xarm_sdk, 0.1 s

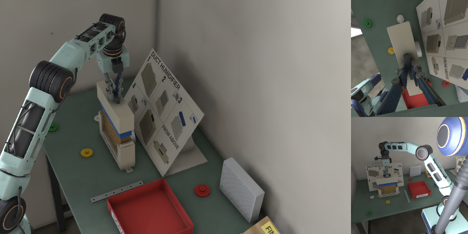R 509 382 287, 0 0 -100, 100 0 0, 13. Base. Camera 20 -939 1507, 35 63 -69, 89 -45 5
arm.set_servo_cartesian([509.4, 382.1, 287.0, 179.8, -0.2, 90.0])
arm.set_gripper_position(80)
base.move(0.0, 0.0, 0.0)

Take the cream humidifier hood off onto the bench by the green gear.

arm.set_servo_cartesian([496.3, 404.0, 306.0, 179.8, -0.2, 88.0])
arm.set_gripper_position(0)
base.move(-0.3, 0.0, 0.0)
